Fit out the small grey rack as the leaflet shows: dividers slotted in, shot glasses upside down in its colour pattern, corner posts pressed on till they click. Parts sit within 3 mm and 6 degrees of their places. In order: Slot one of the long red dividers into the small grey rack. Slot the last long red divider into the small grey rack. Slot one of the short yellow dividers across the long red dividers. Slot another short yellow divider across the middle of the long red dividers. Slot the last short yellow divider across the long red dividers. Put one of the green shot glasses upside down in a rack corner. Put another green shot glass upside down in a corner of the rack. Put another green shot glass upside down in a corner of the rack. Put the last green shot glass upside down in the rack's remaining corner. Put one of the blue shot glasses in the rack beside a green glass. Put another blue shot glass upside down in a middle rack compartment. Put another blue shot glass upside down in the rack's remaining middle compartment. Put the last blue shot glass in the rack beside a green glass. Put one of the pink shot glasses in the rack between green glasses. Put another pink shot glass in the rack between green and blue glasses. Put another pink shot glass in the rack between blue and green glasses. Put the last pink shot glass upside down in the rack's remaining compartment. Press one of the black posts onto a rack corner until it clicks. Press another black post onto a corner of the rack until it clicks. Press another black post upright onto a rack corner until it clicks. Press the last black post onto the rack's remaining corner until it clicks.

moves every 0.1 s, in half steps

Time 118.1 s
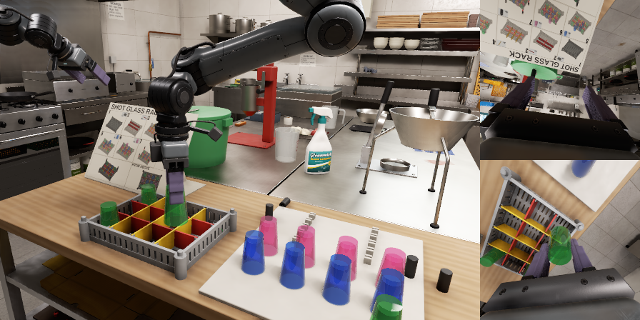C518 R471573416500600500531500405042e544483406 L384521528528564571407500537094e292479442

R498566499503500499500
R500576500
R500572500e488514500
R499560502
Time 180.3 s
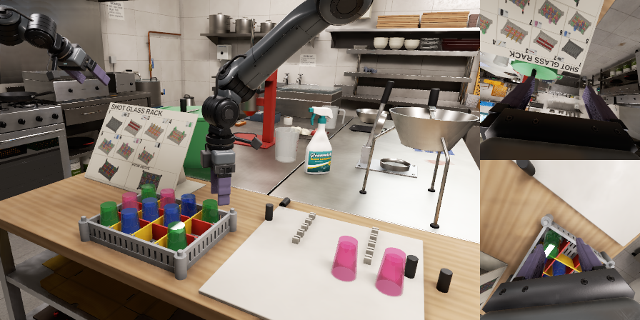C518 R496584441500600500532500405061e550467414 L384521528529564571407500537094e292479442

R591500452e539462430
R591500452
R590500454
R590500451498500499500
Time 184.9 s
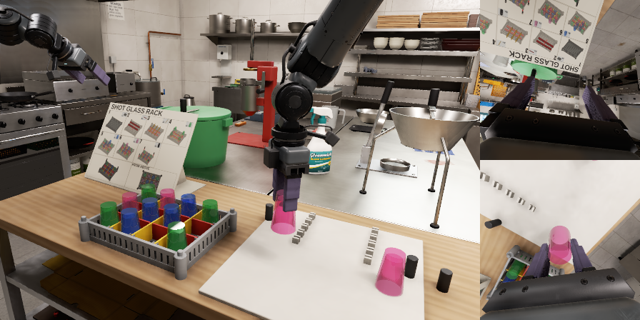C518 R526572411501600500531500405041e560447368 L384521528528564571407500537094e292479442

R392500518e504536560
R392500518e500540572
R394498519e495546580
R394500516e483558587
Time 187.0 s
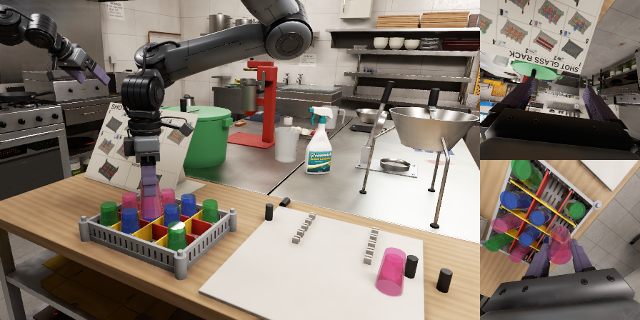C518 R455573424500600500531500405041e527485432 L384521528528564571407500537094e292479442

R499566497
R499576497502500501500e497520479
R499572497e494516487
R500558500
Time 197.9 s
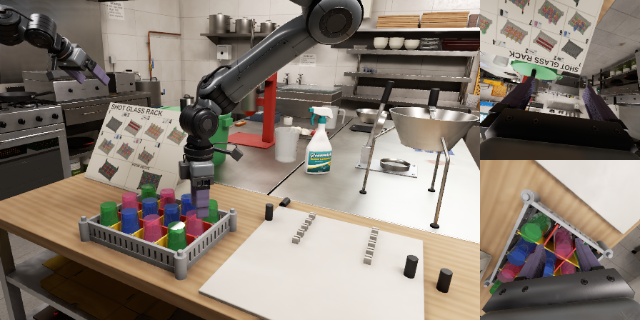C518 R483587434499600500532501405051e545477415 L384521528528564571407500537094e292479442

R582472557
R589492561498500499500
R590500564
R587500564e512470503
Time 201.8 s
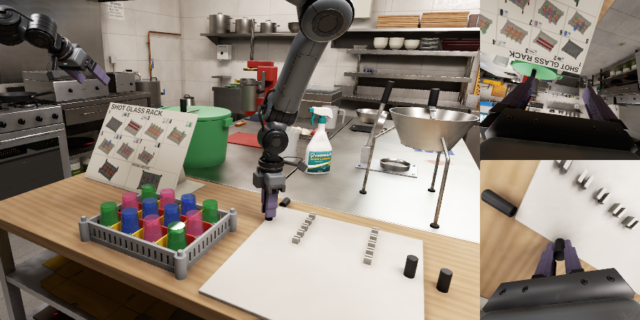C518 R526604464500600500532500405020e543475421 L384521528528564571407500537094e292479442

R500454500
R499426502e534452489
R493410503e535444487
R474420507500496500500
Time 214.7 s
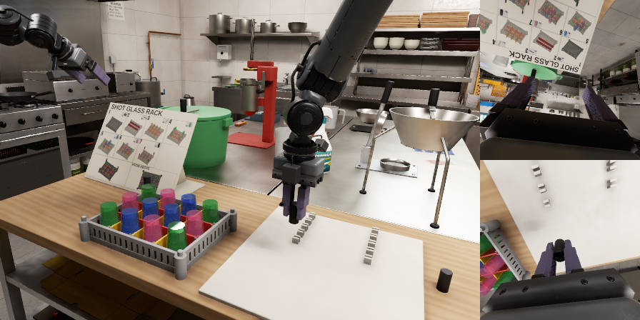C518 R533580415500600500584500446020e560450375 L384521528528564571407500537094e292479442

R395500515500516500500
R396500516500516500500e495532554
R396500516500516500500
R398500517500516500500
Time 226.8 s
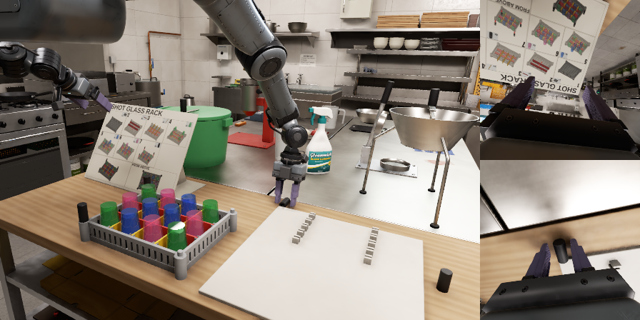C518 R542610492492598485589500454040e515496449 L384542528528564571407500537094e292500442

hold
R500500500
hold
hold
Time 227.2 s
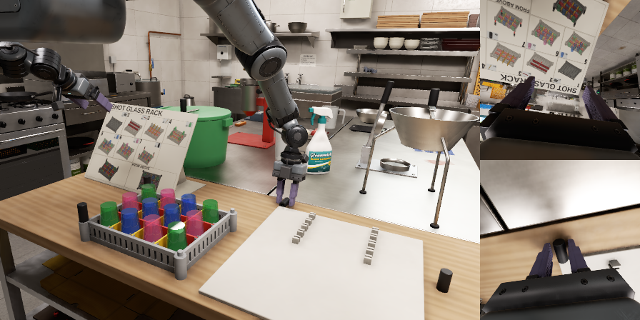C518 R542610492492598484589500454025e515496449 L384542528528564571407500537094e292500442

hold
hold
hold
R500496500
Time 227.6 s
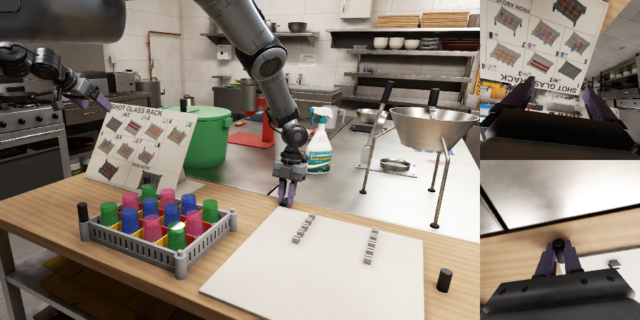C518 R542610492492598484589500454020e515496449 L384542528528564571407500537094e292500442

R501476498
R503450499
R503420502
R497400501
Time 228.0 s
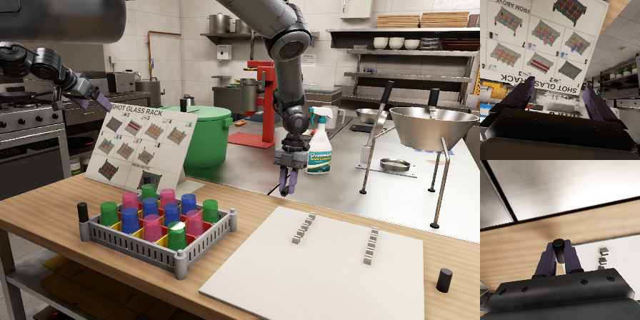C518 R542597492492599485589500454020e528485446 L384542528529564571407500537094e292500442

R493392493
R489398483500500500500
R481428471508498498500
R471462460518496495500
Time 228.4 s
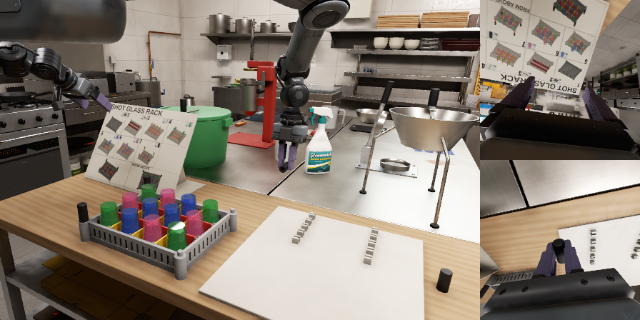C518 R539578488494599490590500455020e544469436 L384542528529564571407500537094e292500442

R462486444527494492500e569472399
R452494438534494491500e561482392
R445498430537494491500
R445500428535494490500
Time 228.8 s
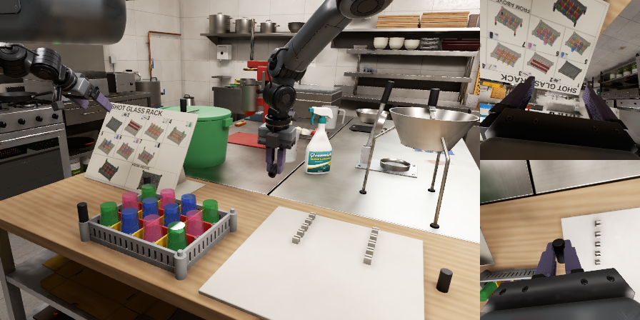C518 R529577474503599515592504460020e557466413 L384542528529564571407500537094e292500442

R443500427534492491500
R444498429536492493500
R447498432534492491500
R449496435533494490500
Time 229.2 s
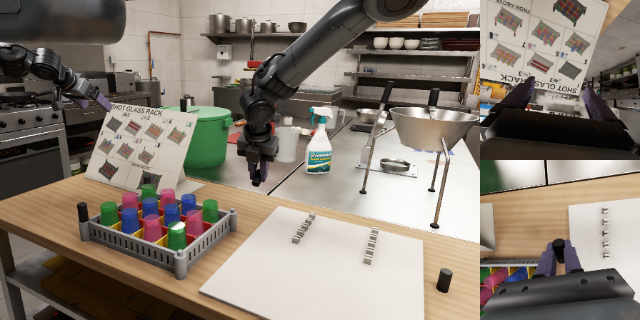C518 R517576459508591540594507466020e561469392 L384543528528564571407500537094e292500442

R456496443529494493500e497524407
R464498450526496493500e492528421
R469498456523496494500e489532445
R470498459523494494500e485542461
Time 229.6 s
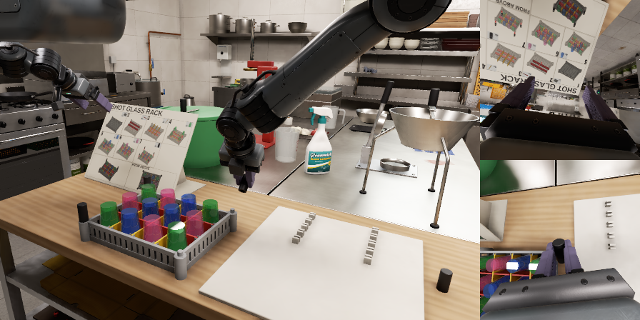C518 R508575448511582556595508470020e560474375 L384543528528564571407500537094e292500442

R468498457524494492500e483554475
R468498455524496492500e478564483
R464498453525496490500e470574483
R456498443531494489500
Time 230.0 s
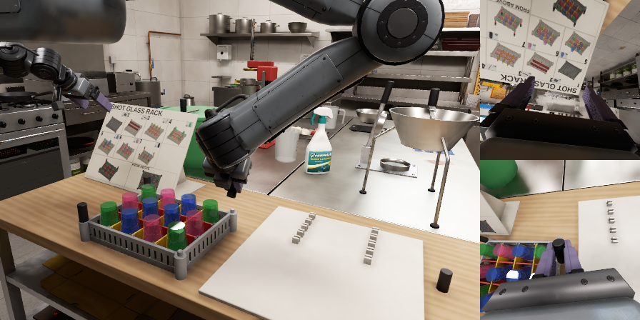C518 R501574438513570570596507475020e555486370 L384542528528564571407500537094e292500442

R450496434535494490500e453586474
R452494438534494489500e450574460
R455494444528494490500e448556444
R456496450527494492500e446538426
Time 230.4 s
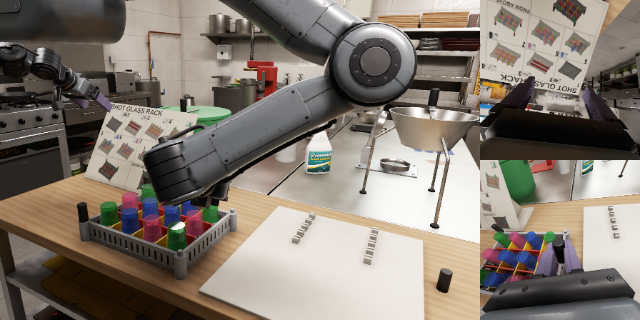C518 R491573424515552584598505480020e545501362 L384542528528564571407500537094e292500442

R456496447529494493500e442526414
R455494441529494493500e437520413
R452492435530494491500e430516413
R447492427534494489500e418512410
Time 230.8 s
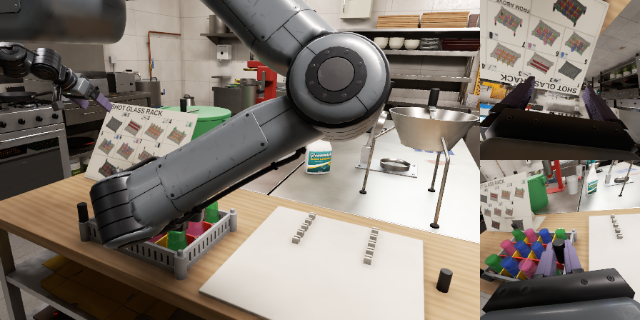C518 R481571411514531594599502485020e531506343 L384542528528564571407500537094e292500442

R453506433530494491500e415510422
R466528454520496494500e423514447
R483540479e440514468
R494540494503500499500e459508478
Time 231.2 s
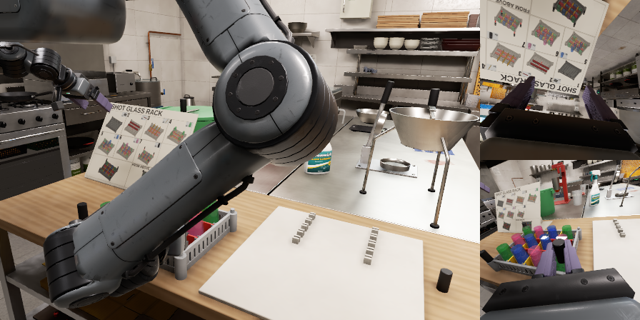C518 R475577403513518598599500487020e514508330 L384542528528564571407500537094e292500442

R501528498e476502486
Re489498491
R500502500
Re496494492
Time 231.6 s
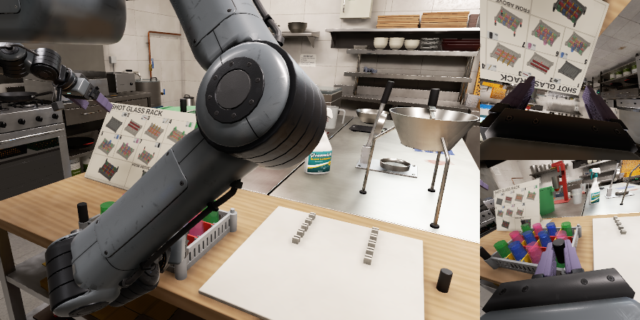C518 R475580403513518598599500487020e511509328 L384543528528564571407500537094e292500442

hold
hold
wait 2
R502502501
R502516501e486500493
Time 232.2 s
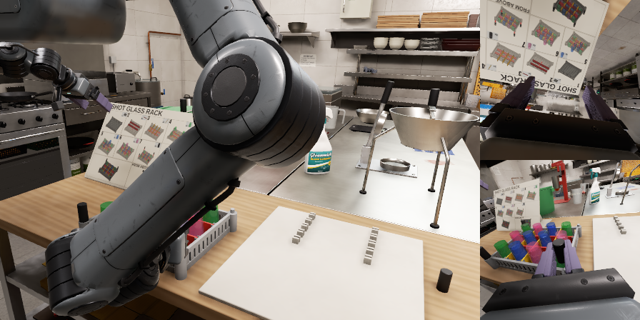C518 R475580403513518598599500487020e510508327 L384542528528564571407500537094e292500442

R503530502e473504490
R504534498e476508493
R503528499
R503522499
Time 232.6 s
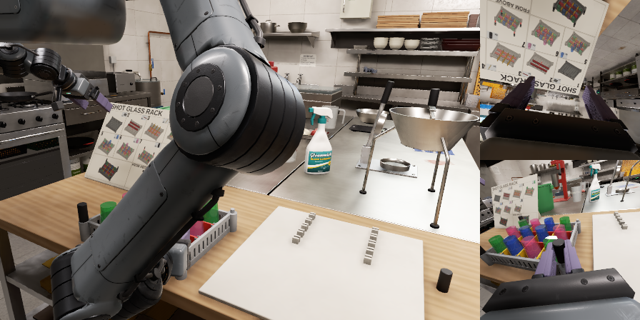C518 R476586403513517598599500487020e505510326 L384543528528564571407500537094e292500442

R500518500
R500516500
R500516500
R501518503
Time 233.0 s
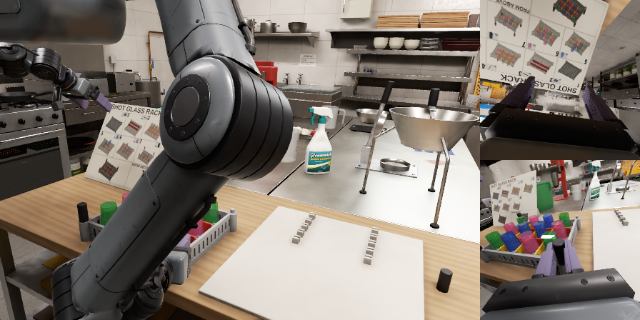C518 R476590403513518598599500487020e502512327 L384543528528564571407500537094e292500442

R501512503
R501510503497500501500
hold
hold
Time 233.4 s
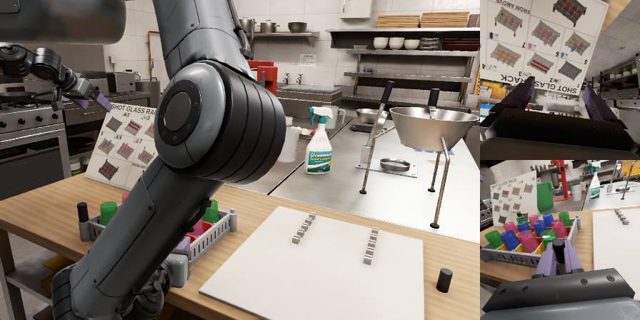C518 R476591402513516598599500487020e501513327 L384543528528564571407500537094e292500442

R501504503
R499500502
R499498502
hold
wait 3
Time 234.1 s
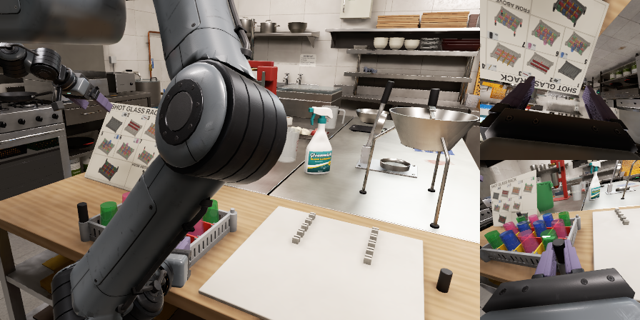C518 R476591402513517598599500487020e502513327 L384542528528564571407500537094e292500442

hold
hold
hold
R499498502497500501518
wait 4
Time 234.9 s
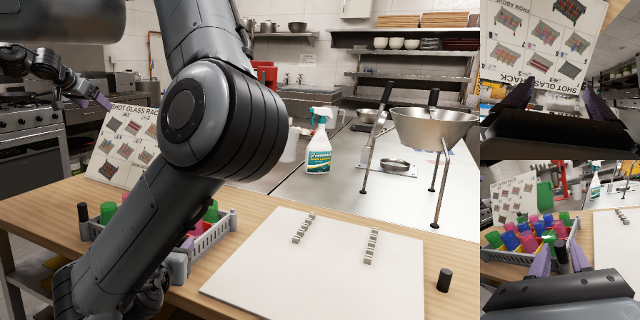C518 R476590403513517598599500487038e502512327 L384542528528564571407500537094e292500442

hold
R501490498
R501466498
R501460498
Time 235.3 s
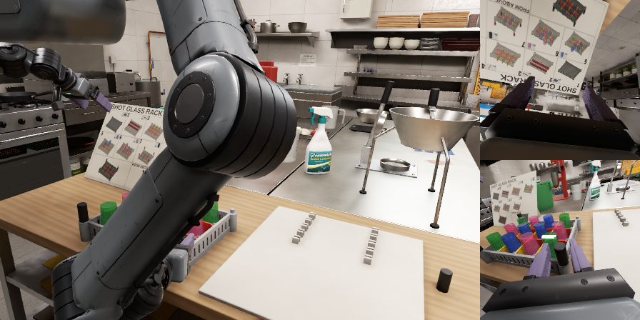C518 R476587403513518598599500487038e505510326 L384542528528564571407500537094e292500442

R500478500e526498512
Re521514526
Re517518528
R500500500500500500503e514516526
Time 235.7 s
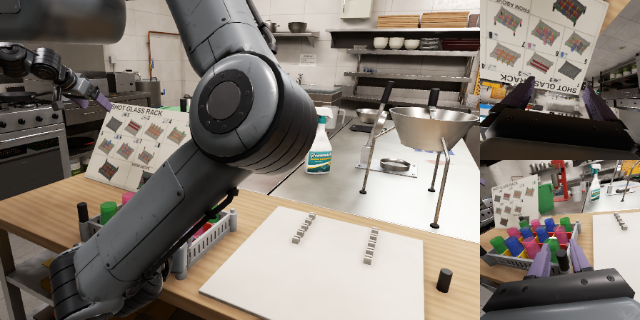C518 R476584403512518598599500487038e510511330 L384542528528564571407500537094e292500442

R513482499499502502500
R532454502495504504500
R562456500488508507500
R591480500483512511500
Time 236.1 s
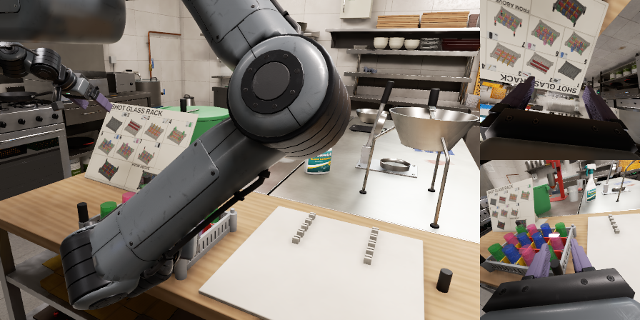C518 R483578403515523596599502484041e520506331 L384543528528564571407500537094e292500442

R606500503481514514500
R610506503480516516500
R610504500480516516500
R608504499480514516500
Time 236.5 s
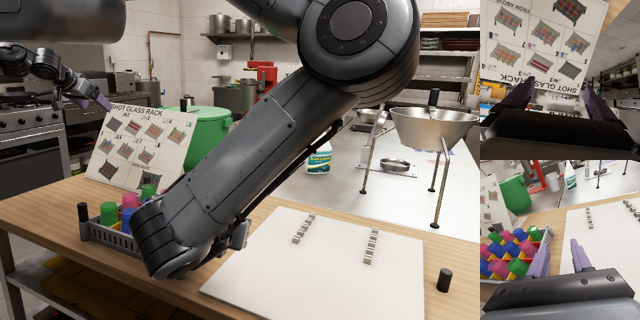C518 R507578403522539589595511472041e535493335 L384542528528564571407500537094e292500442

R610506500481514514500
R610506500480516513500
R608506499478516515500
R608504499480514516500
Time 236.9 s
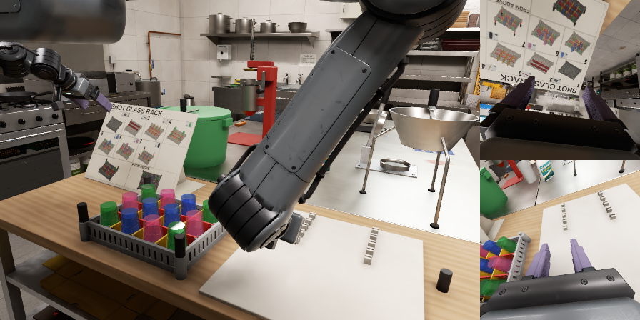C518 R531579402526555580590516460041e548477343 L384542528528564571407500537094e292500442

R601506499478516515500
R590508497475518517500
R586508497473520518500
R590506497473520518500
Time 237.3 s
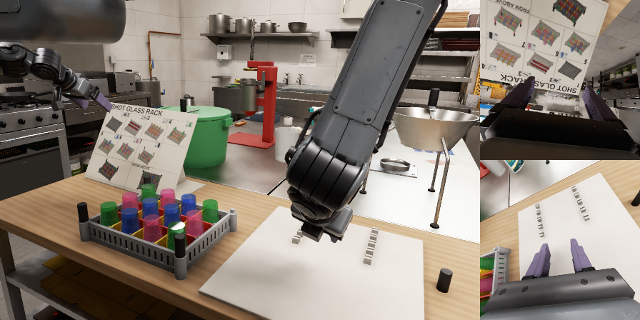C518 R552581402527571565582519445041e556461354 L384542528528564571407500537094e292500442

R589508496473518518500
R589508496473518518500
R589508496472520520500
R587506495472520520500
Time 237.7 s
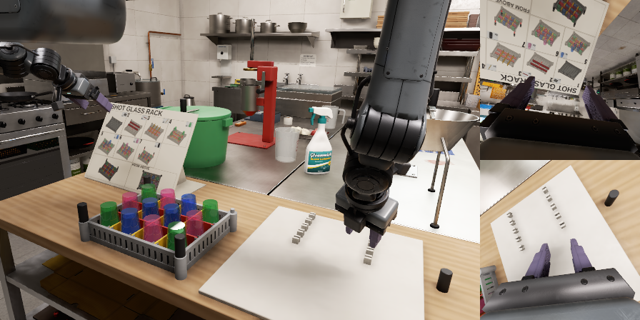C518 R571583401524586546570518431041e559448362 L384542528528564571407500537094e292500442

R587506495473520518500
R588506493473520518500
R588506493472518520500
R587506495472518520500
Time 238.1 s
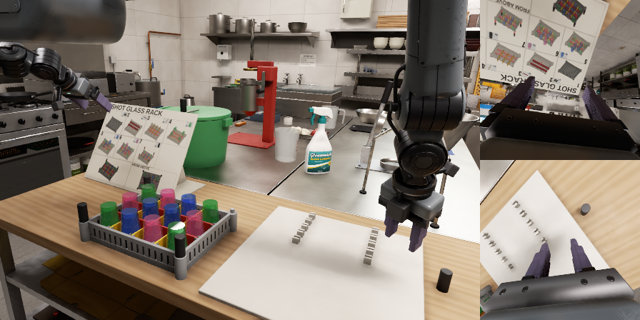C518 R591584400515595526557513419041e559447363 L384542528528564571407500537094e292500442

R574504496475518517500
R557504494480514513500
R548504493485510509500
R543502493485510509500
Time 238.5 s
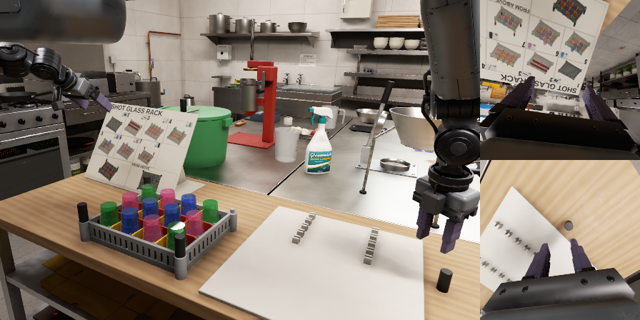C518 R606585399507599510546506412041e557464358 L384542528528564571407500537094e292500442

R538508494485510509500
R531518496486508510500e488600552
R522526500490506508500e493580565
R509532504494502506500e494548556
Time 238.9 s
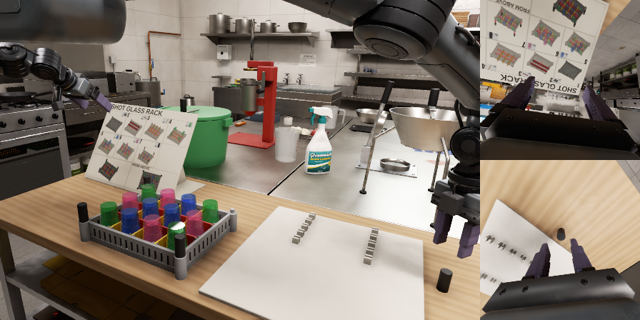C518 R613588398501600502540501408041e555485367 L384542528528564571407500537094e292500442

R506528502
R504514501
R503504499
hold
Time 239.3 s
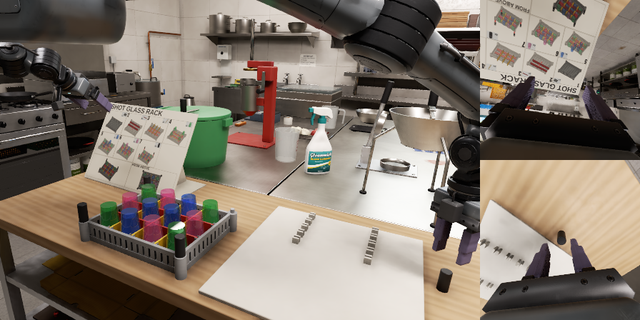C518 R613591399500600500540500408041e555488372 L384542528528564571407500537094e292500442

R501502498
hold
hold
hold
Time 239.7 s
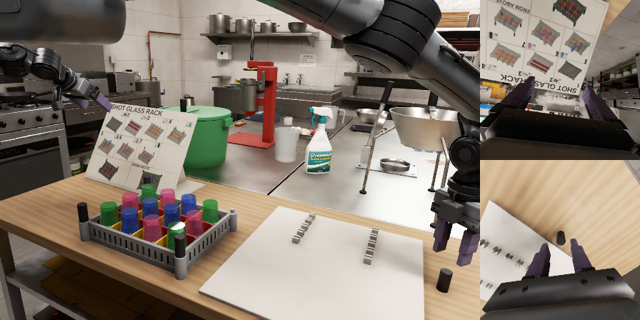C518 R614592398500600500540500408041e554488372 L384542528528564571407500537094e292500442

R499520497
R496542495
R493554496
R498554496
